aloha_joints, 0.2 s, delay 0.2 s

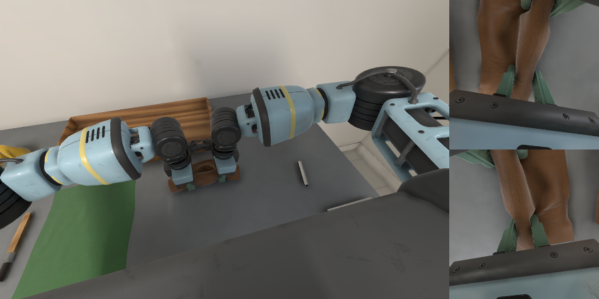R joints 108 27 -104 106 84 -72 -10, 434 -75 16, -1 8 -100, 100 -1 -1, 24. L joints 95 20 -89 101 75 -84 -9, 433 24 16, 0 -7 -100, -100 1 0, 31. Torso joints 451. Base. Head -14 52. Camera 160 -19 499, 60 -15 -78, -25 -97 0
[1.665, 0.349, -1.559, 1.767, 1.316, -1.470, -0.157, 0.28, 1.883, 0.475, -1.820, 1.854, 1.466, -1.249, -0.168, 0.22, 0.451, 0.000, 0.000, 0.000, -0.250, 0.901]

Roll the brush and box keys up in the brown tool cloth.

[1.674, 0.348, -1.551, 1.767, 1.328, -1.479, -0.163, 0.27, 1.893, 0.478, -1.814, 1.864, 1.466, -1.258, -0.161, 0.18, 0.451, 0.000, 0.000, 0.000, -0.250, 0.901]
